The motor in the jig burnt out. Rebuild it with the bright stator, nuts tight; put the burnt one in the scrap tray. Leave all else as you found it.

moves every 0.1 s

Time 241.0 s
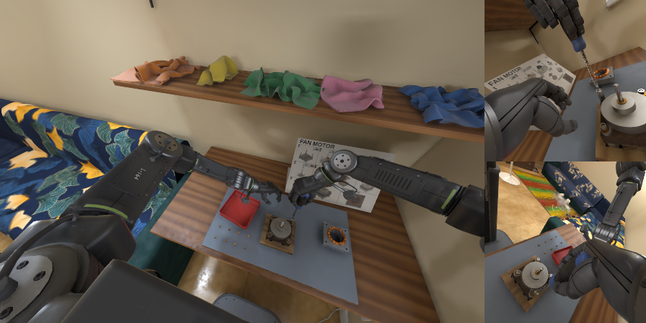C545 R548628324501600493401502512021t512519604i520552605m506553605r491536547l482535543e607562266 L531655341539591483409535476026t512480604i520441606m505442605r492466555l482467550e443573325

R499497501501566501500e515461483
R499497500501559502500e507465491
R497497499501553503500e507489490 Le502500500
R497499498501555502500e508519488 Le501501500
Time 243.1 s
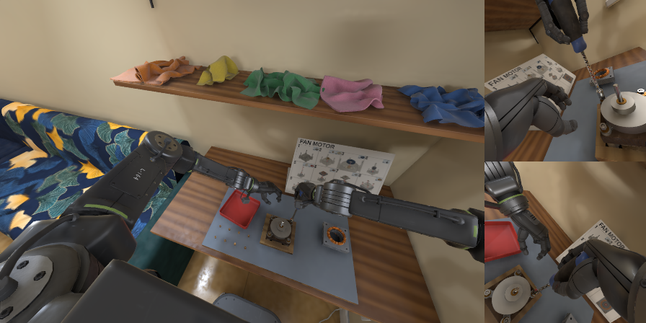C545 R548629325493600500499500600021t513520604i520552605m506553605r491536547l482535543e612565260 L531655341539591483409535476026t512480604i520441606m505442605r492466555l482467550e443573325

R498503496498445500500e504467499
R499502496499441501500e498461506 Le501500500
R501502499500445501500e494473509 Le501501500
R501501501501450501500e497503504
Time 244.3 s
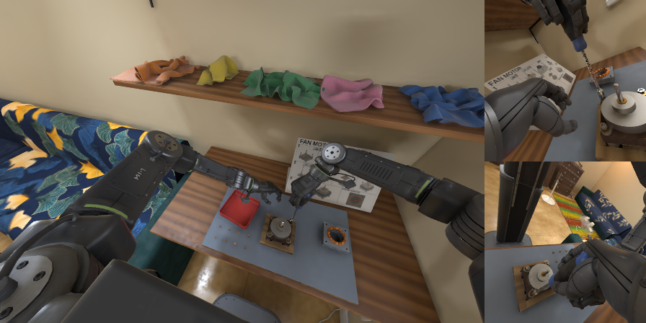C545 R548628323504600494409501459021t514519604i520552605m506553605r491536547l482535543e599566274 L531655341539591483409535476026t512480604i520441606m505442605r492466555l482467550e443572325

R499496498500504500500
R499495498500518500500
R499496499500536500500e521497481
R499498500500553500500e530491471
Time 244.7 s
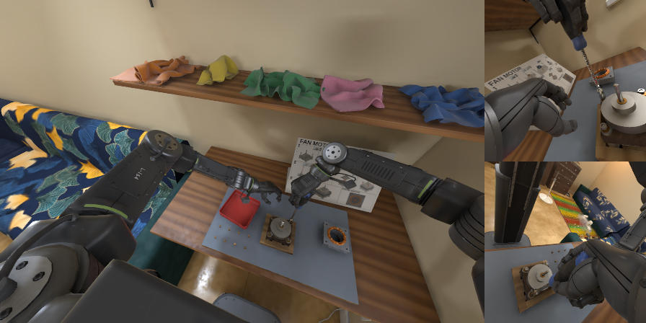C545 R548627323503600493404501471021t513520604i520552605m506553605r491536547l482535543e601565272 L531655341539591483409535476026t512480604i520441606m505442605r492466555l482467550e443572325

R500499501500567500500
R500499501501573501500
R500498501501571501500e521468477
R499497500502564502500t499512497m499492497
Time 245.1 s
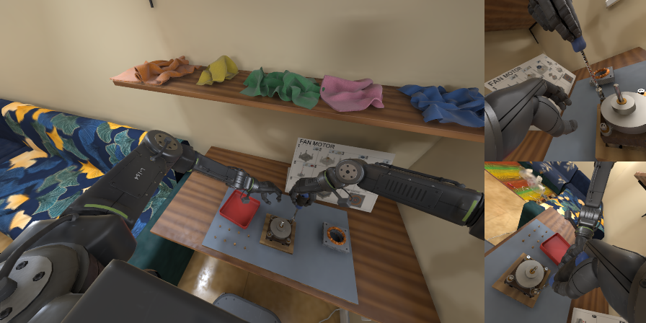C545 R548628324500600492411504546021t513520604i520552605m506553605r491536547l482535543e611559262 L531655341539591483409535476026t512480604i520441606m505442605r492466555l482467550e443572325

R497497499501557503500e508485489 Le503499500
R497498499501557502500e508514488 Le503499500
R498498500502563502500
R501497503503562501500
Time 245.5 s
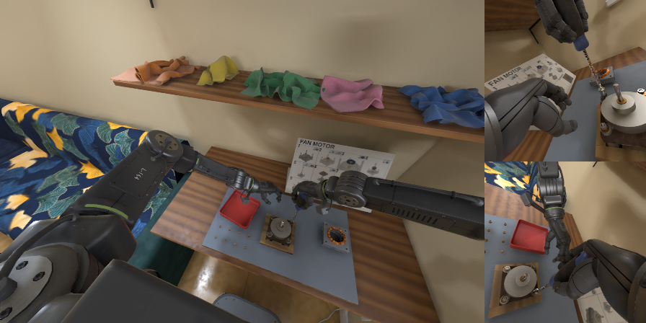C545 R548628324495600493457504590021t513520604i520552605m505553606r491536547l482535543e614559258 L531655341539591483409535476026t512480604i520441606m505442605r492466555l482467550e444572325

R502496504504555500500
R501497503503538500500
R500500501
R499503500
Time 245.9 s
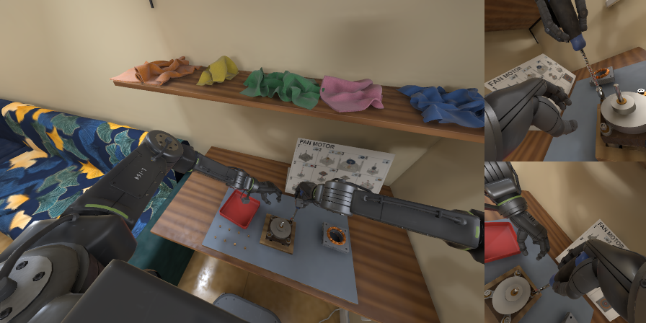C545 R548628325492600500505500600021t513520604i520552605m505553606r491536547l482535543e612566260 L531655341539591483409535476026t512480604i520441606m505442605r492466555l482467550e444572325

R499505499
R500503498500495500500
R500502498500487500500e503494497
R499502498500470500500
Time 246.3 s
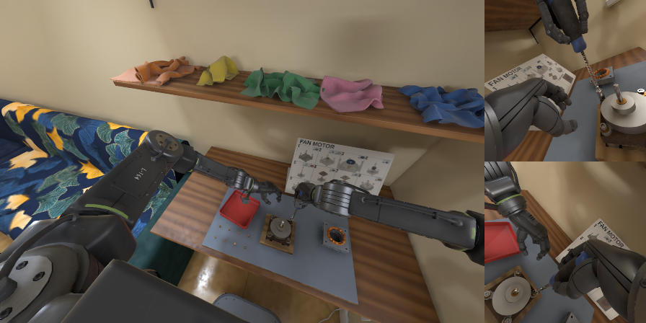C545 R548629325492600500503500600021t513520604i520552605m505553606r491536547l482535543e612566260 L531655341539591483409535476026t512480604i520441606m505442605r492466555l482467550e444572325

R498503497499451499500
R499502496499440500500
R501502497500440500500
R502502500501444501500
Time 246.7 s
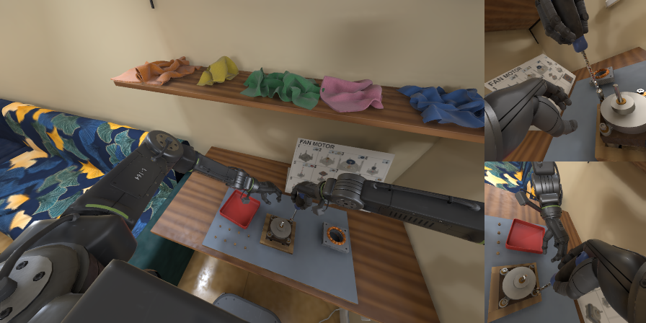C545 R547629324495600494447502585020t512521604i520552605m505554606r491536547l482535543e613558259 L531655342539591483409535476026t512480604i520441606m505442605r492466555l482467550e444572326

R501502501501443501500i500497499e492515510
R500501499500435501500
R499501497499427502500
R499501496499421503500
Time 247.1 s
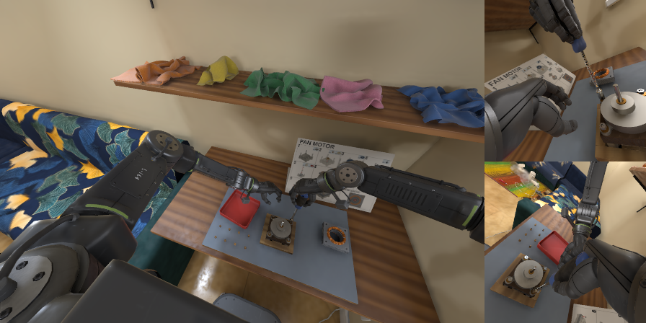C545 R548629324501600492406503533020t513520604i520552605m505554606r491536547l482535543e610563263 L531655342539591483409535476026t512480604i520441606m505442605r492466555l482467550e444572326

R499501496499425503500e460518540
R499501497500436502500e462507536
R499500497500456502500e470498529
R499497498500479501500
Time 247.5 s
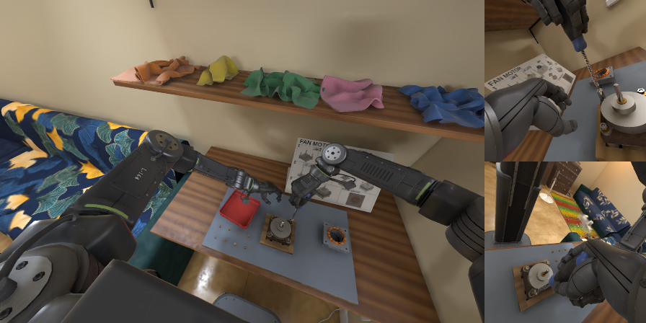C545 R548628323504600494408501461020t513519604i520552605m505553605r491536547l482535543e599567274 L531655341539591483409535476026t512480604i520441606m505442605r492466555l482467550e444572325

R499496498500500501500
R499495499500515500500
R500496499500532500500
R499497500500550500500e529494472
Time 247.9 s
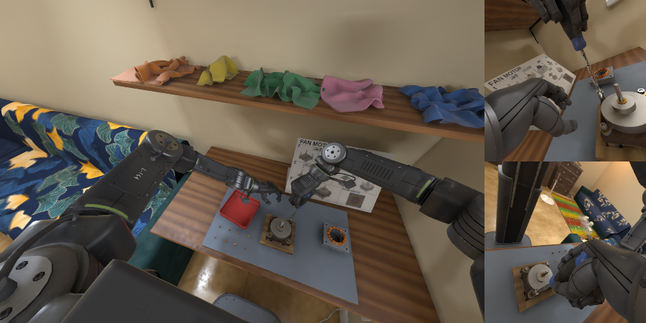C545 R548628323503600493405501469020t513519604i520552605m505553606r491536547l482535543e601566272 L531655341539591483409535476026t512480604i520441606m505442605r492466555l482467550e443572325

R500499501501564500500
R499498501501573501500e532477466
R499498501501572501500
R499497500501565502500
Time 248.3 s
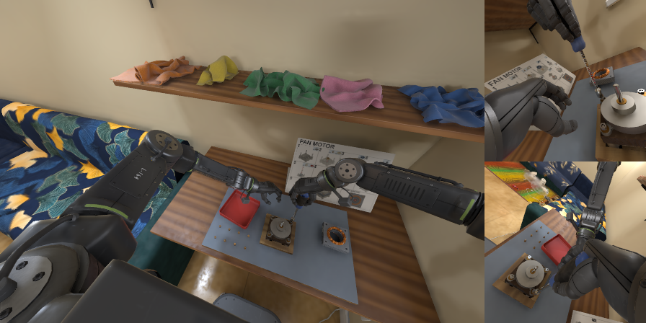C545 R548628324500600492409503542020t512519604i520552605m505553606r491536547l482535543e610559263 L531655341539591483409535476026t512480604i520441606m505442605r492466555l482467550e443572325

R498497499501558503500e510482488
R497498499501557502500e508509488 Le502501500
R498498500501562501500
R500497502503563501500
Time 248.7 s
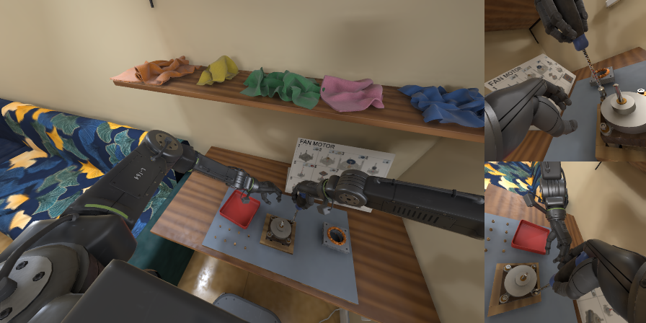C545 R548628324495600493454504589020t512519604i520552605m505553606r491536547l482535543e613558259 L531655341539591483409535476026t512480604i520441606m505442605r492466555l482467550e444572325

R501496504504557501500
R501496503504542501500
R500498502502524500500
R500499500
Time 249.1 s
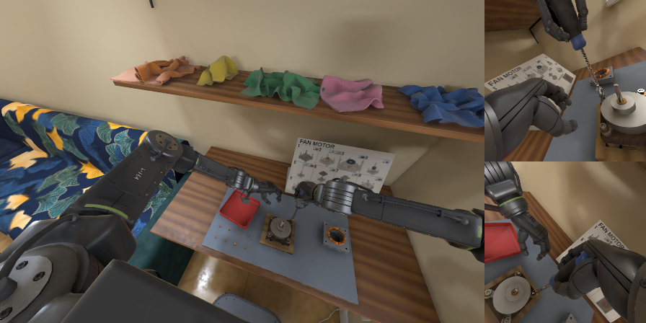C545 R548627325492600500505500600020t512519604i520552605m505553606r491536547l482535543e612565260 L531655341539591483409535476026t512480604i520441606m505442605r492466555l482467550e443572325

hold
hold
hold
R499501498
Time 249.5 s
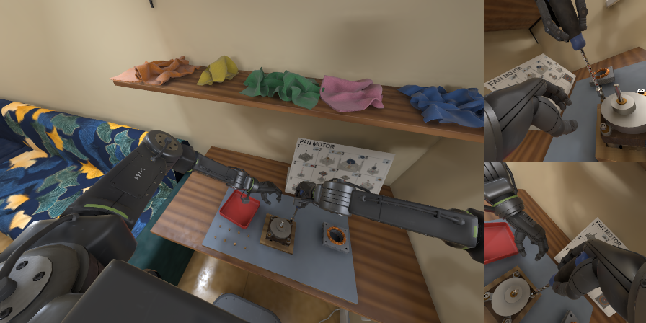C545 R548627325492600500508500600020t512519604i520552605m505553606r491536547l482535543e611566260 L531655341539591483409535476026t512480604i520441606m505442605r492466555l482467550e443572325

R499503498
R499504498
R499504499500499500500
R499503499500492500500
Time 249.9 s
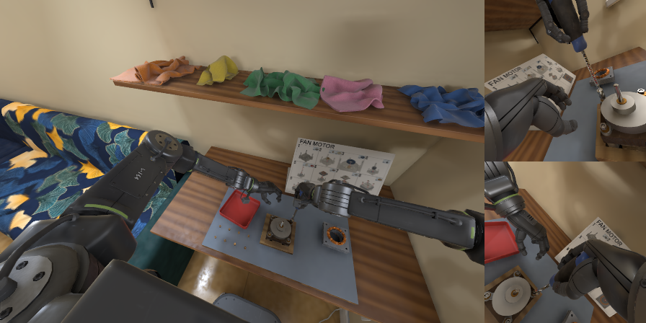C545 R548628325492600500507500600020t512519604i520551605m505553606r491536547l482535543e611566260 L531655341539591483409535476026t512480604i520441606m505442605r492466555l482467550e443572325

R499502498500482500500
R499503497499464500500e507484493
R499503496499447500500
R499502497499440501500e500459506
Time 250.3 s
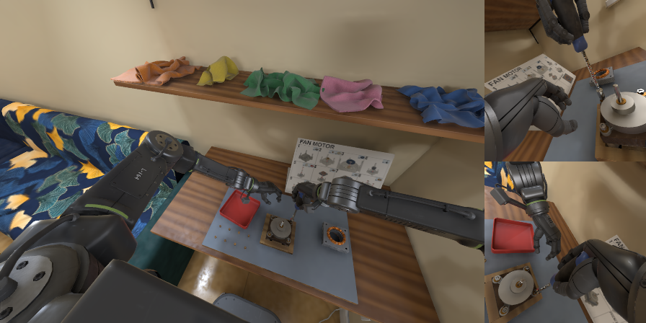C545 R547629325494600496475502597020t512520604i520552605m505554606r491536547l482535543e613562259 L531655342539591483409535476026t512480604i520441606m505442605r492466555l482467550e444573326

R501502499500442501500
R501502501501447501500e494496509
R501502501501443501500e494528506
R500502498500434502500
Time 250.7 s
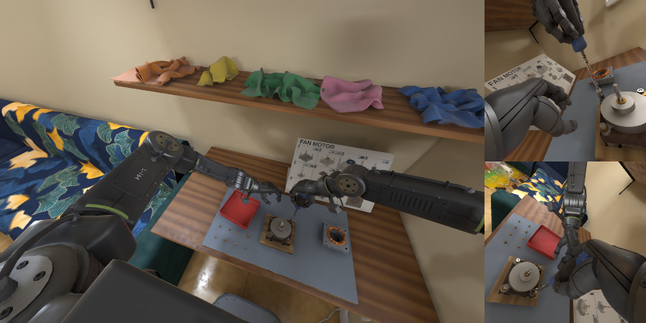C545 R548629325499600493417503556020t513520604i520552605m505553605r491536547l482535543e612557261 L531655342539591483409535476026t512480604i520441606m505442605r492466555l482467550e444573326

R500502496499426502500
R500502496499422503500e465526536
R499501497499428503500e461515538
R499501497499439502500e462505536
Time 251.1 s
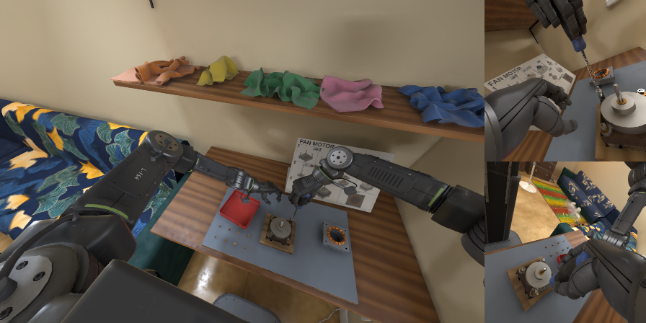C545 R548628324504600493403502477020t513519604i520551605m505553605r491536547l482535543e604567270 L531655341539591483409535476026t512480604i520441606m505442605r492466555l482467550e444572325

R498499498499460501500
R499497498500483501500
R499496498500504501500e502496499
R499496498500518501500e511495491
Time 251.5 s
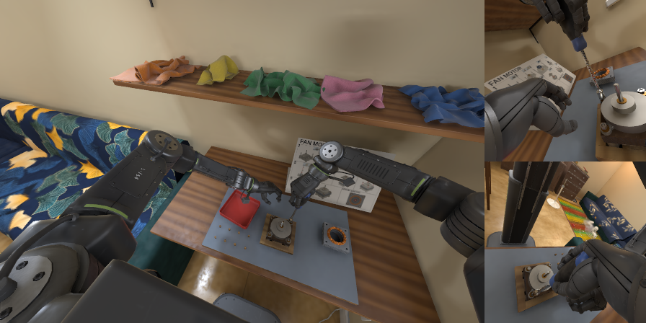C545 R548628323504600493409501459020t512519604i520551605m505553606r491536547l482535543e598566274 L531655341539591483409535476026t512480604i520441606m505442605r492466555l482467550e444572325

R499496499500536500500e522494480
R499498500500553500500e530492471
R499498501500567500500
R500498501501573500500
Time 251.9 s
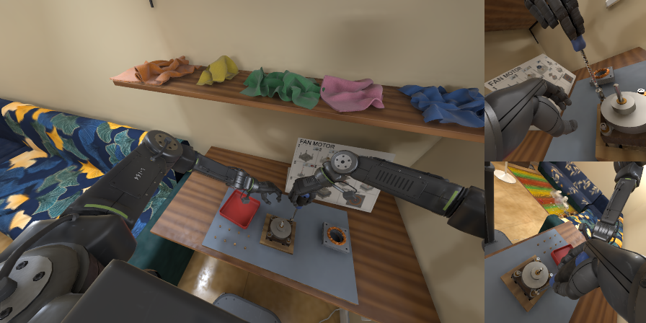C545 R548628324502600492401503516020t512519604i520551605m505553606r491536547l482535543e606563267 L531655341539591483409535476026t512480604i520441606m505442605r492466555l482467550e443572325

R499498501501571501500e521468477
R499497500502564502500
R497497499502557503500e508485489 Le503499500
R497498499501557502500e508514488 Le502500500
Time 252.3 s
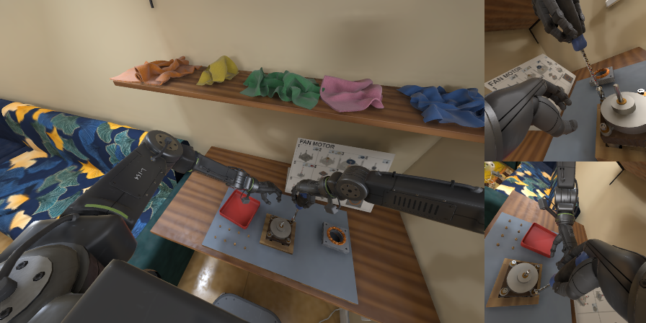C545 R548628324496600493436503577020t512519604i520551605m505553606r491536547l482535543e612554261 L531655341539591483409535476026t512480604i520441606m505442605r492466555l482467550e444572325

R498498501501563501500
R501497503503562501500
R502496504504555500500
R501497503504538500500
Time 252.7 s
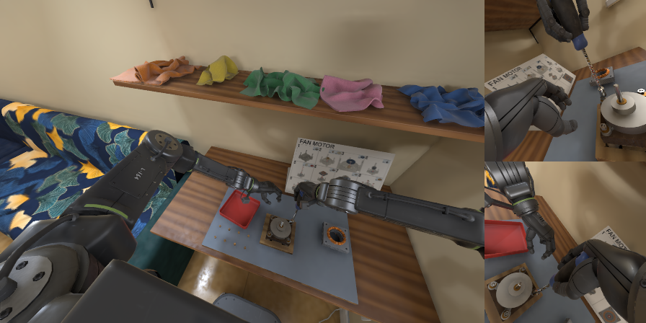C545 R548627325492600498495502600020t512519604i520551605m505553606r491536547l482535543e613563259 L531655341539591483409535476026t512480604i520441606m505442605r492466555l482467550e443572325

R500500501502521500500
R499503500
R500504499
R500504499500495500500
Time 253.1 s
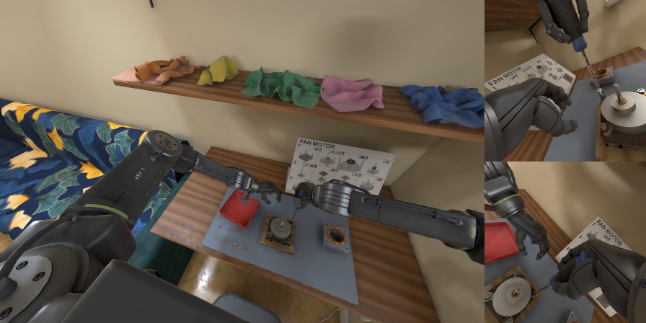C545 R548628325492600500508500600020t512519604i520551605m505553606r491536547l482535543e611566260 L531655341539591483409535476026t512480604i520441606m505442605r492466555l482467550e443572325

R500502498500486499500
R499502498500469499500e506487494
R498503497499451499500
R499502497499441500500
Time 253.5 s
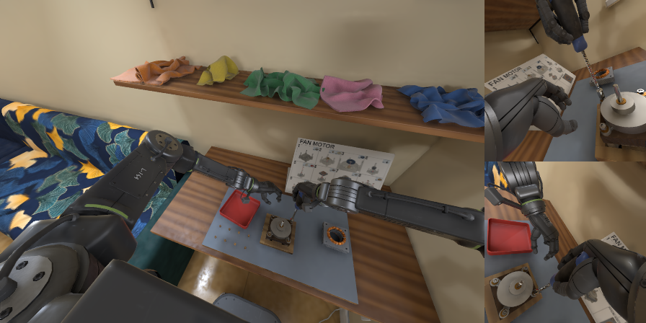C545 R547629325494600496471502596020t512520604i520551605m505553606r491536547l482535543e613563259 L531655342539591483409535476026t512480604i520441606m505442605r492466555l482467550e444572326

R501502498500441501500
R502502500501444501500t500511498i499497499m500491497
R501502500501442501500e492516510
R500502499500435501500
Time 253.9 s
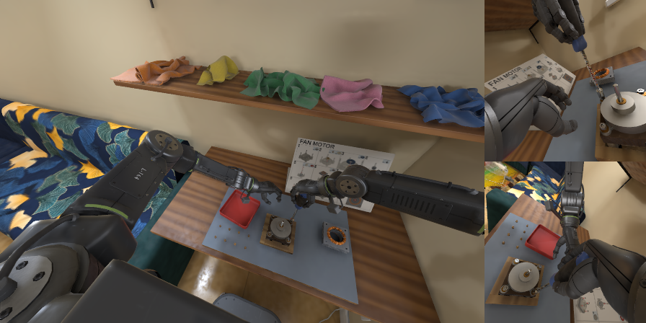C545 R548628325498600493425503566020t513520604i520552605m505553606r491536547l482535543e613557261 L531655342539591483409535476026t512480604i520441606m505442605r492466555l482467550e444572326

R499502497499427502500
R499502496499421503500e466523536
R499501496499425503500e460510541
R499501497499436502500e461502537
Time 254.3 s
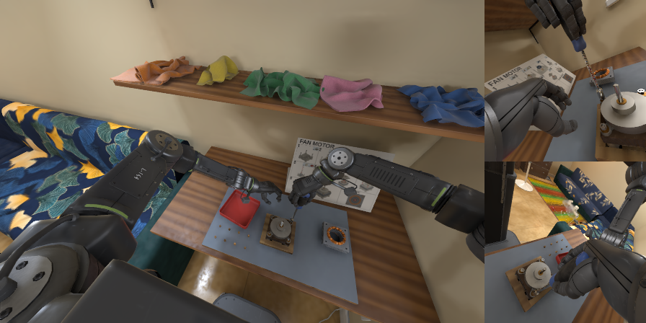C545 R548628324503600493402502480020t513519604i520551605m505553606r491536547l482535543e604565270 L531655341539591483409535476026t512480604i520441606m505442605r492466555l482467550e444572326

R499500498500456501500
R499498498500479501500
R499496498500500501500
R499496499500515501500
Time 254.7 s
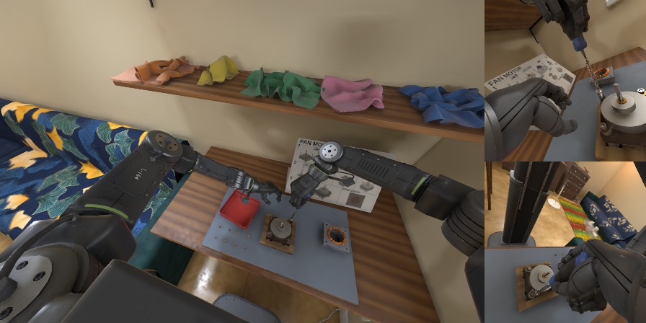C545 R548628323504600493409501458020t513519604i520551605m505553606r491536547l482535543e598565275 L531655341539591483409535476026t512480604i520441606m505442605r492466555l482467550e444572325

R499496499500532500500e518495485
R499497500500550500500e528491474
R499498500500564500500
R500498501501573500500e531479467
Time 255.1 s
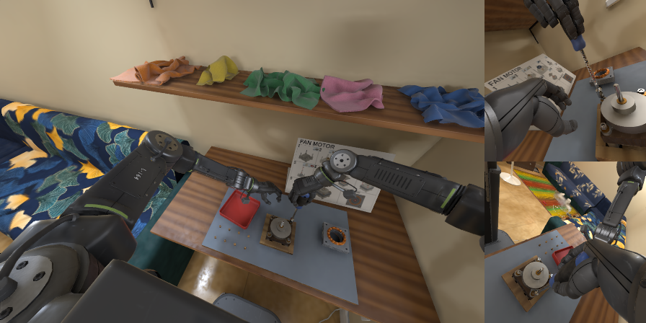C545 R548628323502600492401503512020t513519604i520551605m505553606r491536547l482535543e606563268 L531655341539591483409535476026t512480604i520441606m505442605r492466555l482467550e443572325

R499498501501571501500e523467476
R499497501502564502500
R498497499502555503500e505473493
R496498498501553502500e508507488 Le503500501
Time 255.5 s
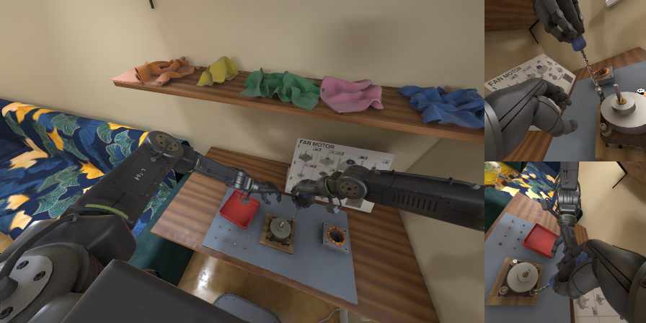C545 R548628324497600493433503574020t512519604i520551605m505553606r491536547l482535543e611552262 L531655341539591483409535476026t512480604i520441606m505442605r492466555l482467550e444573325

R497498499501559502500e508535487
R500498502502563501500
R503496504504558501500
R502496504504545500500
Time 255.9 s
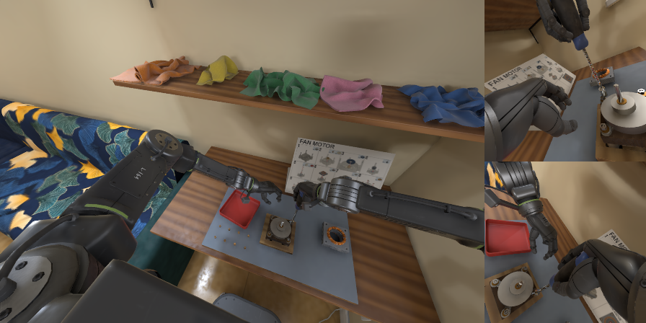C545 R547627325492600498490502600020t512519604i520551605m505553606r491536547l482535543e613562259 L531655341539591483409535476026t512480604i520441606m505442605r492466555l482467550e443572325

R501497502502528500500
hold
hold
hold
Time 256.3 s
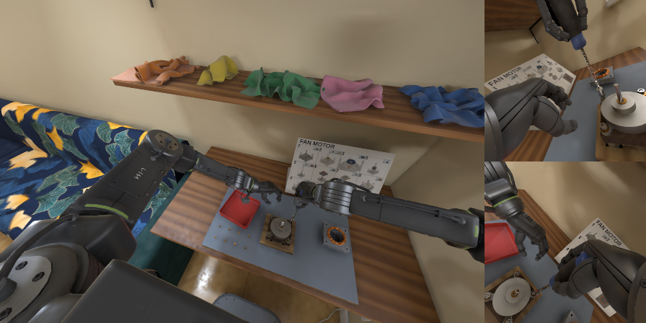C545 R548627325492600500508501600020t512519604i520551605m505553606r491536547l482535543e612565260 L531655341539591483409535476026t512480604i520441606m505442605r492466555l482467550e444572325

hold
R499501499
R499503499
R499504499
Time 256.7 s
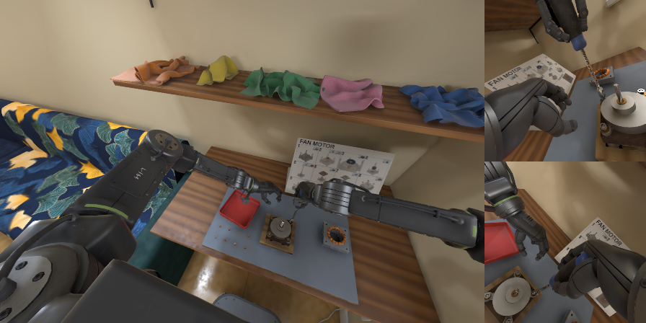C545 R548628325492600500508501600020t512519604i520551605m505553606r491536547l482535543e611566261 L531655341539591483409535476026t512480604i520441606m505442605r492466555l482467550e444572325

R500504499501498500500
R500503499501492500500
R500502498500482500500
R499503497499462500500
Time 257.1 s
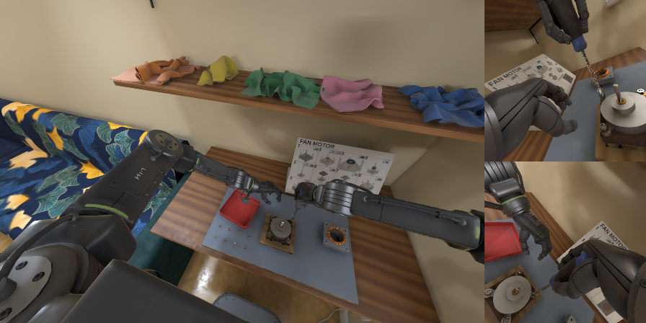C545 R548628325492600499496501600020t513519604i520551605m505553606r491536547l482535543e612566260 L531655341539591483409535476026t512480604i520441606m505442605r492466555l482467550e444572326

R498503496499444500500e504467499
R499503497500438501500
R501502499501441501500
R502502501501446501500e495504507
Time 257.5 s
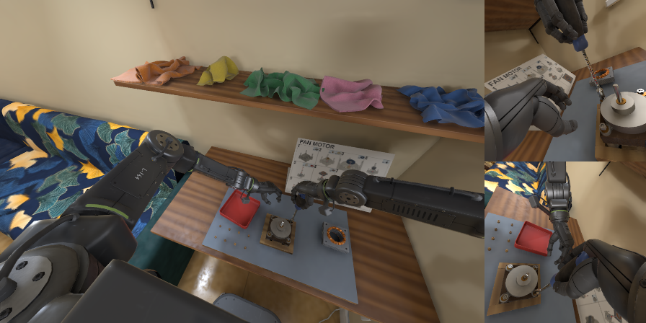C545 R548629324496600494436502577020t512520604i520551605m505553606r491536547l482535543e613555260 L531655342539591483409535476026t512480604i520441606m505442605r492466555l482467550e444572326

R501502501500441501500
R500502498500432502500
R499502496499424503500
R499502496499422503500
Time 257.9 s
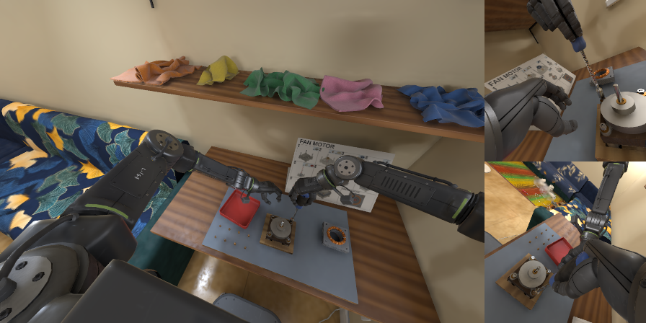C545 R548628324502600492401503513020t513520604i520551605m505553606r491536547l482535543e609564265 L531655342539591483409535476026t512480604i520441606m505442605r492466555l482467550e444572326

R499502496499430503500
R499501497499442502500e463503534
R498499497
R498497498500487501500t499513497i500499500
